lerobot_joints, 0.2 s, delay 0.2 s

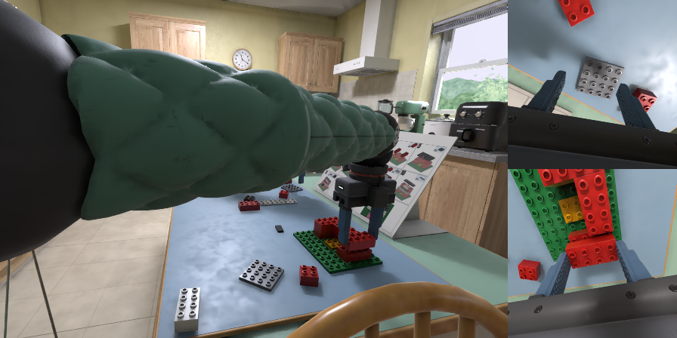R joints 95 6 -95 63 -84 87 -58, 927 135 69, 0 0 -100, 91 41 0, 63. L joints 77 66 -70 87 84 -97 -118, 809 598 61, 0 0 -100, -68 73 0, 72. Torso joints 510. Camera 761 -355 309, -11 97 -22, 99 12 3
{"right_j1.pos": 94.9, "right_j2.pos": 6.4, "right_j3.pos": -95.4, "right_j4.pos": 63.4, "right_j5.pos": -83.9, "right_j6.pos": 87.3, "right_j7.pos": -57.5, "right_grip.pos": 57, "left_j1.pos": 77.4, "left_j2.pos": 66.0, "left_j3.pos": -70.3, "left_j4.pos": 86.6, "left_j5.pos": 83.9, "left_j6.pos": -97.3, "left_j7.pos": -117.9, "left_grip.pos": 65, "t1.pos": 510.4}

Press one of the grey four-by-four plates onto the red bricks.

{"right_j1.pos": 94.8, "right_j2.pos": 6.4, "right_j3.pos": -95.4, "right_j4.pos": 63.3, "right_j5.pos": -83.9, "right_j6.pos": 87.3, "right_j7.pos": -57.6, "right_grip.pos": 48, "left_j1.pos": 76.2, "left_j2.pos": 66.8, "left_j3.pos": -70.4, "left_j4.pos": 85.8, "left_j5.pos": 83.7, "left_j6.pos": -96.0, "left_j7.pos": -123.5, "left_grip.pos": 65, "t1.pos": 510.8}
